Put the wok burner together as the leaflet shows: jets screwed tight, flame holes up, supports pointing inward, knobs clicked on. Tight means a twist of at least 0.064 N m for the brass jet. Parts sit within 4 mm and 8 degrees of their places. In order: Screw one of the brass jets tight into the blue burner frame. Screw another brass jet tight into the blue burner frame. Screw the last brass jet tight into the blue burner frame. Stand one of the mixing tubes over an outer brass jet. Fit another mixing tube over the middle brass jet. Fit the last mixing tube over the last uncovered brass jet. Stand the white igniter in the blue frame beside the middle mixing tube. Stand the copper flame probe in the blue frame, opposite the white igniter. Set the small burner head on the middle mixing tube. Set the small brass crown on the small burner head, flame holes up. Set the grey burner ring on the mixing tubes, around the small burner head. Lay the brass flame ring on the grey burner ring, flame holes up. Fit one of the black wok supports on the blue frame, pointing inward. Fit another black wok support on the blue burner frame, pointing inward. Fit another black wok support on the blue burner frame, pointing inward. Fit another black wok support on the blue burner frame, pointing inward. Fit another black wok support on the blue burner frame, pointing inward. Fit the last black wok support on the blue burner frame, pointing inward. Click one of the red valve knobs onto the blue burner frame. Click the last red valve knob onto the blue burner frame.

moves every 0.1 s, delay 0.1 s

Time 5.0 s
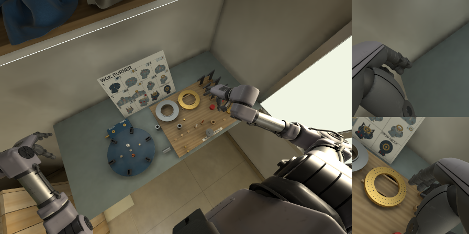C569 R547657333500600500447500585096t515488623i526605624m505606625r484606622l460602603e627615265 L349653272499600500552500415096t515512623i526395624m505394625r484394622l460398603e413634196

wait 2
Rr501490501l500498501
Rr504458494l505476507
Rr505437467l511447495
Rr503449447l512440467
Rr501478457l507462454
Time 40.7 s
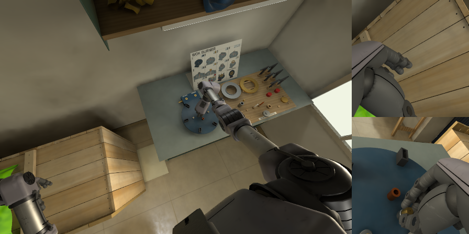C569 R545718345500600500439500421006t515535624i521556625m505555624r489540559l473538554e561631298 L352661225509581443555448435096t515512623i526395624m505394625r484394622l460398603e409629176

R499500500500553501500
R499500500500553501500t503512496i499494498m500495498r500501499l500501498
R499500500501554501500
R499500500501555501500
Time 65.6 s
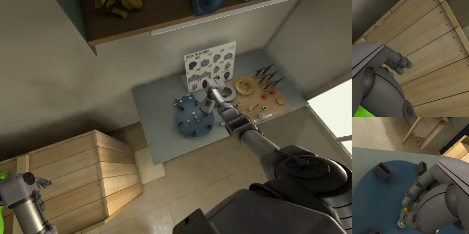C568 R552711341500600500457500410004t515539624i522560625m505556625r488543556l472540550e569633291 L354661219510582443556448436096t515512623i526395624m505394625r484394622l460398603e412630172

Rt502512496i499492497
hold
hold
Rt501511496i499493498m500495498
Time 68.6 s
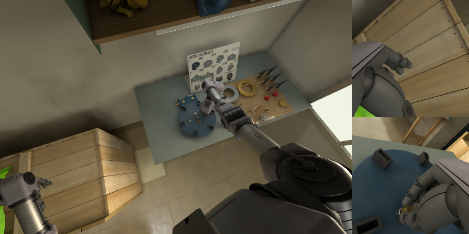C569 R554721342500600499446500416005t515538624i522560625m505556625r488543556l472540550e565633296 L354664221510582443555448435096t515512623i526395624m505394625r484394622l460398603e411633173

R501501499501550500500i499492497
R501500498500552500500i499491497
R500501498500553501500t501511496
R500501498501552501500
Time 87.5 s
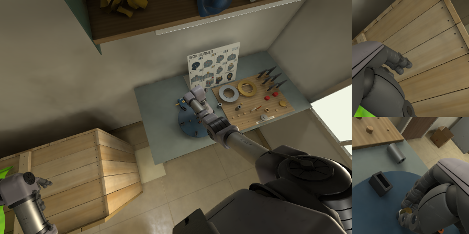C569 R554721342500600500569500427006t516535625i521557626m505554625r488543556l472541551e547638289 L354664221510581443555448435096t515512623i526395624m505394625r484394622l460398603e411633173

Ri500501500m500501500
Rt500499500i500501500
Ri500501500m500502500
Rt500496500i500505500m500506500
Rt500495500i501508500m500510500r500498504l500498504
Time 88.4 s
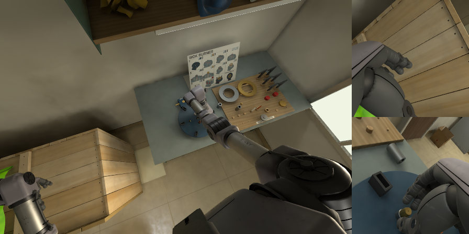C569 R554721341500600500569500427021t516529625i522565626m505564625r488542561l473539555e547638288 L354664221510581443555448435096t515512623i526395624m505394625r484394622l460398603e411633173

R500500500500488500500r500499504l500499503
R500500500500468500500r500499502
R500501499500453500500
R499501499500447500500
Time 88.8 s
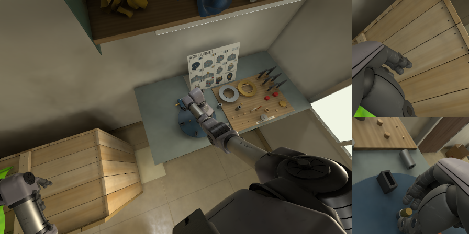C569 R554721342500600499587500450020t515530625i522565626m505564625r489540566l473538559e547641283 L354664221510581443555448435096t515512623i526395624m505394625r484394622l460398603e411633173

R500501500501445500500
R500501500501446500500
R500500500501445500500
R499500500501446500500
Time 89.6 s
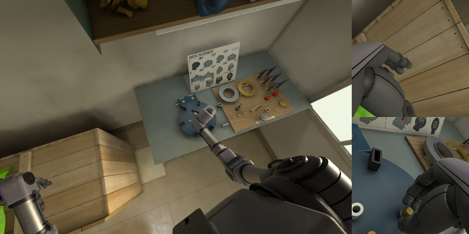C569 R553722342501600499550501586020t515530625i522565626m505564625r489540566l473538559e567654248 L354664221510581443555448435096t515512623i526395624m505394625r484394622l460398603e411633173

R500499500500447501500
R500499500501447501500
R501499500501448502500
R500499500500448502500
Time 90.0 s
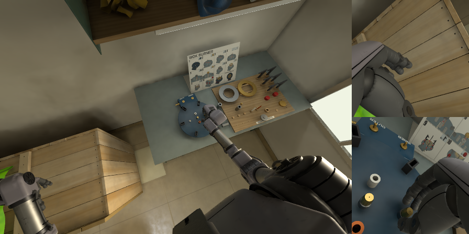C569 R553722341501600499468501595020t515530625i522565626m505564625r489540566l473538559e587650246 L354664221510581443555448435096t515512623i526395624m505394625r484394622l460398603e411633173

R500499501500448501500
R500499500500448501500
R500499500499448501500
R501499500499446501500
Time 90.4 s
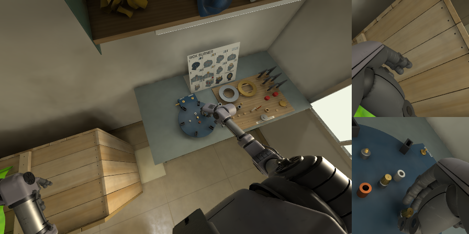C569 R554722341502600500417501556020t515530625i522565626m505564625r489540566l473538559e596646255 L354664221510581443555448435096t515512623i526395624m505394625r484394622l460398603e411633173

R500498501498447502500
R500498501498447502500
R500498501499446501500t500503500i500497500m500498500
R499499500499445500500t500506500i499494500m500495500
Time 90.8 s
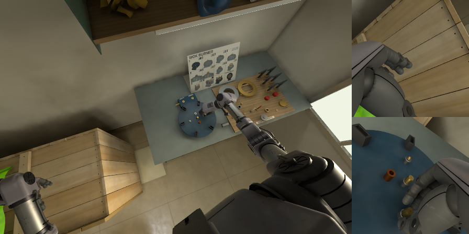C569 R554722341501600501404501473019t515530625i522564626m505564625r489540566l473538559e588641278 L354664221510581443555448435096t515512623i526395624m505394625r484394622l460398603e411633173

R499499500498445500500i499494500
R499499501498445500500t500505500i499494500m500495500
R499498500498453500500t500500499i499494500m500495500
R499499498499470499500i500498499m500495500
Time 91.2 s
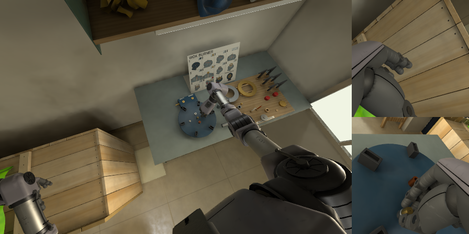C569 R554722341499600501441500419009t515535625i521558626m505558625r489540566l473538559e571637291 L354664221510581443555448435096t515512623i526395624m505394625r484394622l460398603e411633173

R499500499m500495500
Rt500501500i500500499m500495500
Rt501506499i500496499m500499499
Rt501511497i499493498m500497497r500500497l500500498
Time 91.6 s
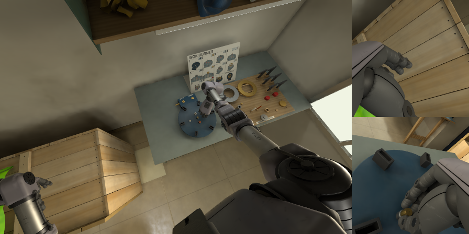C569 R554722341500600500456500410009t515532625i521557625m505554626r489540566l473538559e562634296 L354664221510581443555448435096t515512623i526395624m505394625r484394622l460398603e411633173

Rt501510497
Rt501510497r500500497l500500498
Rt501510497i499494498m500496498r500500497l500500498
R500500500500507500500l500500498
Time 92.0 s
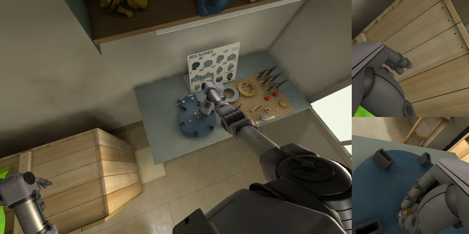C569 R554722341500600500455500410007t515533624i521555625m505555625r489540563l473538557e562633296 L354664221510581443555448435096t515512623i526395624m505394625r484394622l460398603e411633173

R500500500500527500500r500500497l500500498
R500500500500545500500m500497499r500501497l500500498
R500500499500554500500t501511497i499493498m500497499l500501498
R500500500500554501500t502512497i499492498m500496498r500501498l500501498
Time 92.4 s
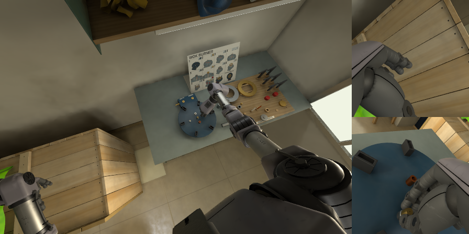C569 R554722341501600500421501438005t514534624i521555625m505554625r488541559l473538554e573638290 L354664221510581443555448435096t515512623i526395624m505394625r484394622l460398603e411633173

R500500500501555501500t502513496i499491497m500495497r500501498l500501498
R500500500501556501500l500501498
R499500500501556501500t503513496r500501499
R500500500501555501500r500501499l500501499
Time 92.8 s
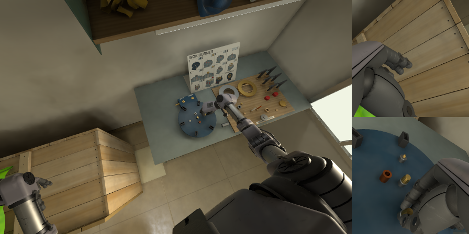C569 R553722341501600499403502522005t514535624i521554626m505555624r488542556l472540551e596643267 L354664221510582443555448435096t515512623i526395624m505394625r484394622l460398603e411633173

R500500500501553501500m500494498
R500500500502552500500
R500500500502552499500
R500500500501551499500
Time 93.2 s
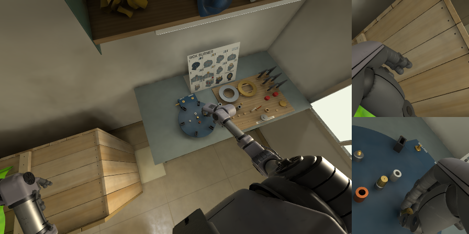C569 R553722341500600499437501577005t514535624i521555626m505555625r488543556l472540551e596646254 L354664221510582443555448435096t515512623i526395624m505394625r484394622l460398603e411633173

R500500500501551500500
R500500500501552499500
R499500500501538499500
R499500500501517499500
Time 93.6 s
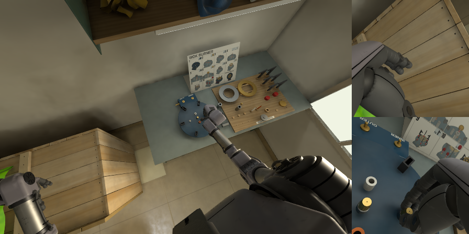C569 R553722342499600499503501600005t514535624i521555626m505555625r488543556l472540551e583652244 L354664221510581443555448435096t515512623i526395624m505394625r484394622l460398603e411633173

hold
hold
R500500500500512499500t504516494i499489495m500493496
R500500500500523500500t505526488i499483492m500488493r500500501
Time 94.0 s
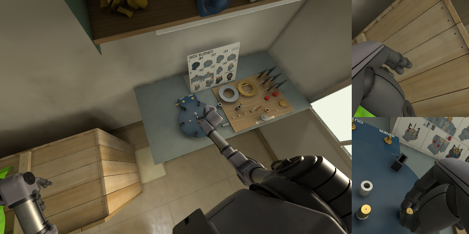C569 R553722342500600500512500599005t514535624i521555626m505554625r488543556l472540551e579652244 L354664221510581443555448435096t515512623i526395624m505394625r484394622l460398603e411633173

R500500500500529500500t505531485i498481491m500486492
R500499500500529500500t505531485m500485492
R500499500500528499500i498481491r500500499
R500500500500529499500
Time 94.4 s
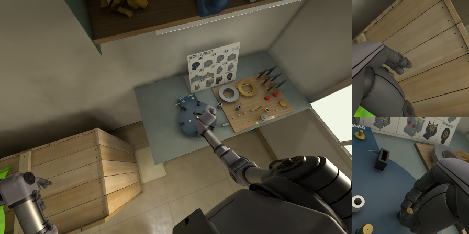C569 R554722342500600500550500586003t515536624i521555625m505554625r488543557l472540551e571654245 L354664221510581443555448435096t515512623i526395624m505394625r484394622l460398603e411633173

R500500500500529500500m500485491
R500499500499528500500
R500499500499528500500
R500499500500528500500
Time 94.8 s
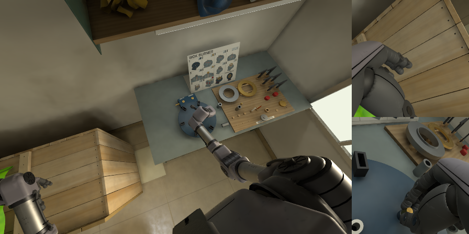C569 R554722342500600500581500559003t514536624i521555625m505554625r488543555l472540551e562653251 L354664221510581443555448435096t515512623i526395624m505394625r484394622l460398603e411633173

R500499499500528500500
R501499499499529500500
R501500499499529500500
R500500499500499500500
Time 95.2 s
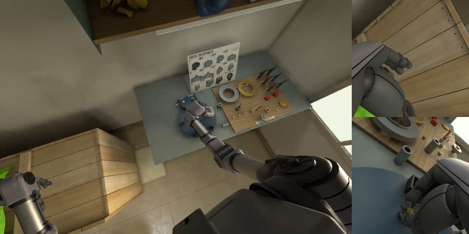C569 R554722342500600500599500517003t512536623i521553625m505555625r488543555l472540551e554651263 L354664221510581443555448435096t515512623i526395624m505394625r484394622l460398603e411633173

Rt510531485m500484491
R500500499
hold
hold
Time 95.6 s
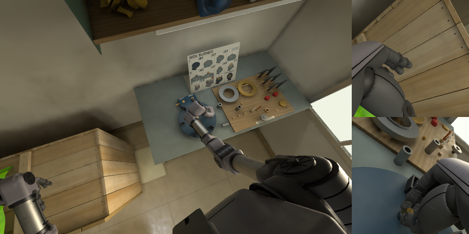C569 R554722342500600500596500527003t514536624i521554625m505555625r488543555l472540551e555652260 L354664221510581443555448435096t515512623i526395624m505394625r484394622l460398603e411633173

Rt507528487i499483492m500486492
Rt503513496i499492497m500494497
Rt500499500i500501500m500500501
Rm500501500
Rm500501500
Rt501500499i500500499m500501499
Rt501499500i500501500m500502500
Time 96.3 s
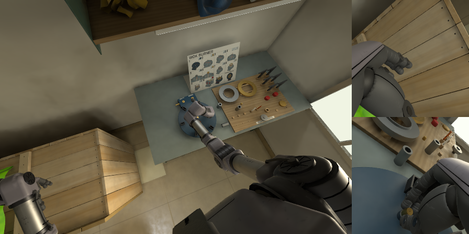C569 R554722342500600500596500527008t514534624i521556625m505557625r488543555l472540551e555652260 L354664221510581443555448435096t515512623i526395624m505394625r484394622l460398603e411633173

Rt501495500i501506500m500506500r500499502l500499501
Rt501493501i501511500m500510500r500499505l500499504
Rt500495501m500507500r500498507l501498505
Rt500499500i500504500r500498506l500498505
Rr500499505l500499504
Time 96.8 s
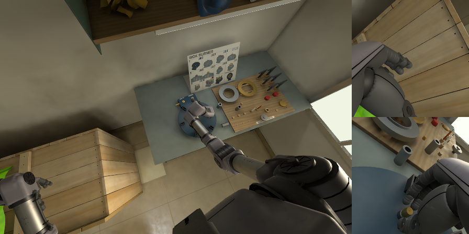C569 R554722342500600500596500527023t515528624i522566625m505565625r488541560l473539554e555652260 L354664221510581443555448435096t515512623i526395624m505394625r484394622l460398603e411633173

Rl500500503
Rr500500502l500500502
hold
Rr500500501
hold
Rm500499500
Rt500503500i500496500m500496500
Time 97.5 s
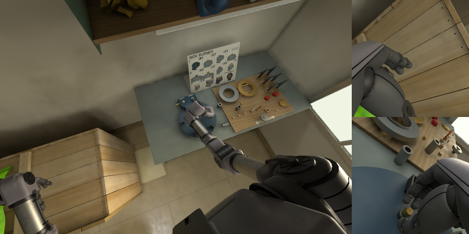C569 R554722342500600500596500527022t515529624i522566625m505566625r489540566l473538559e555652260 L354664221510581443555448435096t515512623i526395624m505394625r484394622l460398603e411633173

Rt500504500m500495500
Ri500495500m500495500
Rt500503500i500495500m500495500
Rt500503500i500495500m500495500
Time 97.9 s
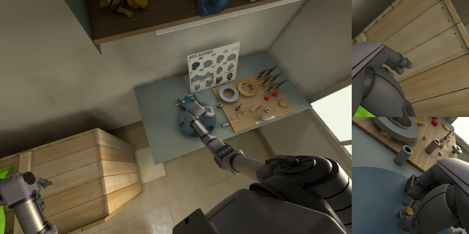C569 R554722342500600500596500527014t515532624i522561625m505560625r489540566l473538559e555652260 L354664221510581443555448435096t515512623i526395624m505394625r484394622l460398603e411633173

Rt500503500i500495500m500495500
Rt500503500i500495500m500495500
Rt500501499i500499499m500499499
Rt502513495i500494497m500494496r500500498l500500499
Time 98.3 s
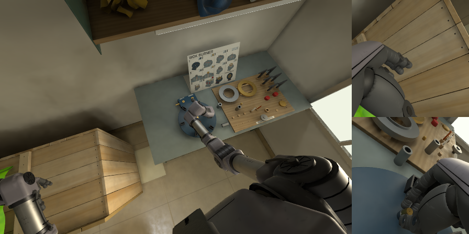C569 R554722342500600500596500527008t515534624i521557626m505556626r489540566l473538559e555652260 L354664221510581443555448435096t515512623i526395624m505394625r484394622l460398603e411633173

Rt503524490i499489495m500489493r500500497l500500497
Rt504529487i499485494m500486493
Rr500500497
Rt504527488r500500497l500500498
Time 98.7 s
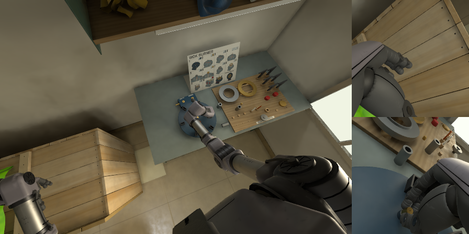C569 R554722342500600500596500527004t514536623i521555625m505555625r489540563l473538556e555652260 L354664221510581443555448435096t515512623i526395624m505394625r484394622l460398603e411633173

Rl500500498
Rr500500497l500500498
Rl500501498
hold
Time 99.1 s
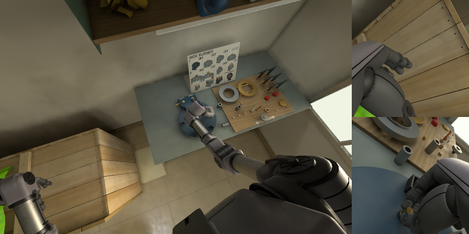C569 R554722342500600500596500527004t514536623i521555625m505555625r489540559l473538554e555652260 L354664221510581443555448435096t515512623i526395624m505394625r484394622l460398603e411633173

R500500500500504500500t505530485i499485493m500485491r500501498l500501498
R500500500500510500500l500501498
R500500500500513500500r500501498
R501500500500514500500r500501499l500501499
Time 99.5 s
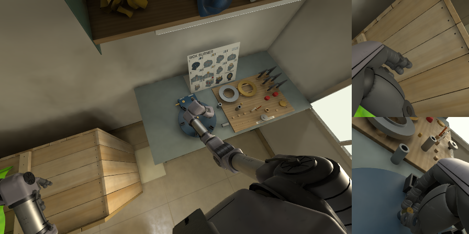C569 R554722342500600500598500519004t514537623i521555625m505555625r488541557l472539552e554651262 L354664221510581443555448435096t515512623i526395624m505394625r484394622l460398603e411633173

R501500499500515500500
R501500499500515500500
R501500499500515500500t508530486r500501499
R501500499500515501500
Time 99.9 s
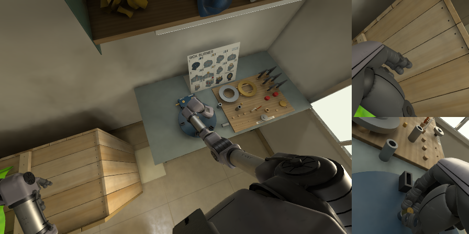C569 R554722342500600501600500498004t512537623i521555624m505556625r488542556l472540551e552649267 L354664221510581443555448435096t515512623i526395624m505394625r484394622l460398603e411633173

R500500499499512500500
R500500499500499500500
hold
Rt509530485
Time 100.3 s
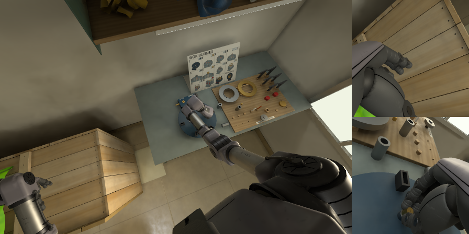C569 R554722342500600501600500490004t512537623i521555624m505556625r488543556l472540551e550648270 L354664221510581443555448435096t515512623i526395624m505394625r484394622l460398603e411633173

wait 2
Rt508528487i499487494m500485492
Rt504513496i500494498m500493497
Rt500499500i500501500m500499500
Rm500501500
R500500500
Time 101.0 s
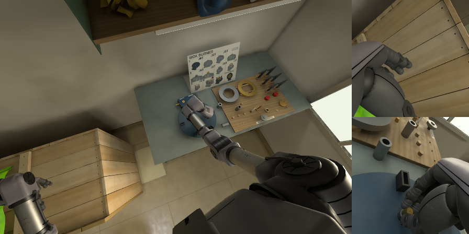C569 R554722342500600501600500491007t513534624i521556625m505556625r488543556l472540551e551648269 L354664221510581443555448435096t515512623i526395624m505394625r484394622l460398603e411633173

R500500500t500500499i500500499m500501500
Rt500499500i500501500m500502500
Rt501495500i501506500m500507500r500499502l500499501
Rt502493501i501509501m500508500r500499505l500499504
Rt502496501m500505500r500497506l501498505
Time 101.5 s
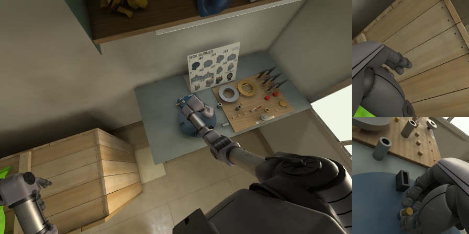C569 R554722342500600501600500491015t513531623i522560625m505562625r488542557l472539552e551648269 L354664221510581443555448435096t515512623i526395624m505394625r484394622l460398603e411633173

Ri500503500m500502500r500498506l500498505
Rr500499505l500499504
Rr500500504l500500503
hold
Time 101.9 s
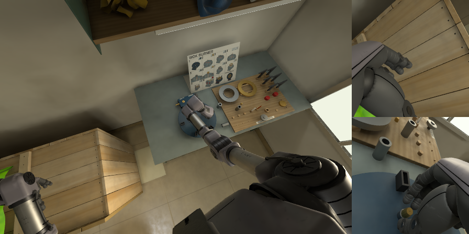C569 R554722342500600501600500491022t515528624i522565625m505565625r489540564l473537558e551648269 L354664221510581443555448435096t515512623i526395624m505394625r484394622l460398603e411633173

hold
R500491500
R501482501500498500500t500498500i500502500m500502500
R505481507500488500500t500497500i500503500m500503500
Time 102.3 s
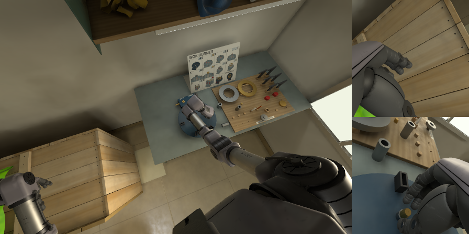C569 R554719342500600501600500491022t515528624i522565625m505565625r489540566l473538559e551649269 L354664221510581443555448435096t515512623i526395624m505394625r484394622l460398603e411633173

R509486514500477500500
R513493519500468500500
R514497521500463499500
R515500521500462499500
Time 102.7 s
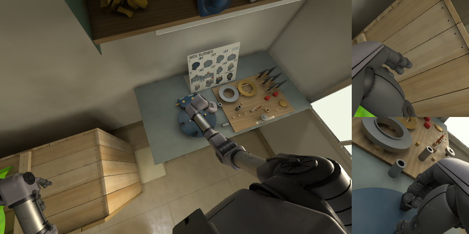C569 R559714349500600500594500533028t514525624i522568625m505568625r489540566l473538559e560651264 L354664221510581443555448435096t515512623i526395624m505394625r484394622l460398603e411633173

R514500522501461500500
R515500523501461501500
R515501522500461500500
R515500523500461500500
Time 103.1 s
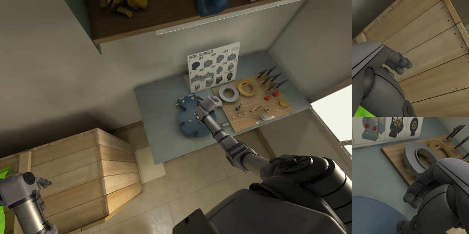C569 R564714357500600500568500573028t514525624i522568625m505568625r489540566l473538559e570651262 L354664221510581443555448435096t515512623i526395624m505394625r484394622l460398603e411633173

R515500522501461501500
R514500520501464501500
R513500518501469501500
R510500515501475501500
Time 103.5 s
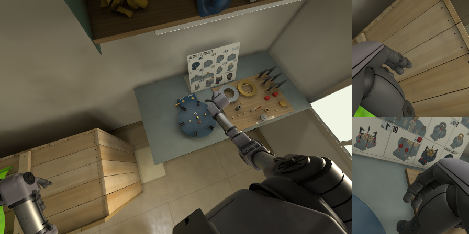C569 R570715366501600500521500598028t514525624i522568625m505568625r489540566l473538559e583648264 L354664221510581443555448435096t515512623i526395624m505394625r484394622l460398603e411633173

R508500512501481500500
R504500506500489500500
R501499502
hold
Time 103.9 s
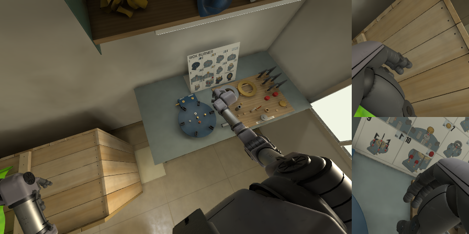C569 R572715370500600500497500600028t514525624i522568625m505568625r489540566l473538559e589645268 L354664221510581443555448435096t515512623i526395624m505394625r484394622l460398603e411633173

hold
B500499499
B501491491
B501476475
B502460459
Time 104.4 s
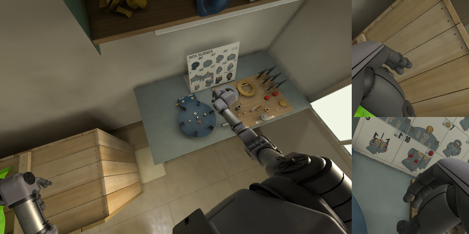C568 R574711369500600500498500600028t514525624i522568625m505568625r489540566l473538559e591641268 L356661221509581443555448435096t515512623i526395624m505394625r484394622l460398603e413630173

B502450450
B502447447
B501452451
B501464463
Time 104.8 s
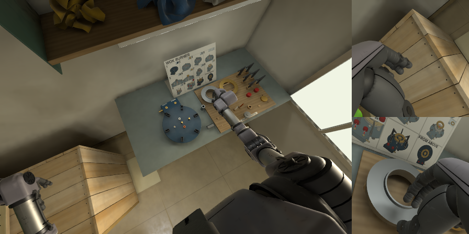C569 R580709371500600501500499600028t514525624i522568625m505568625r489540566l473538559e595640269 L358659227508581443554448434096t515512623i526395624m505394625r484394622l460398603e414628177

B501481481
hold
hold
hold
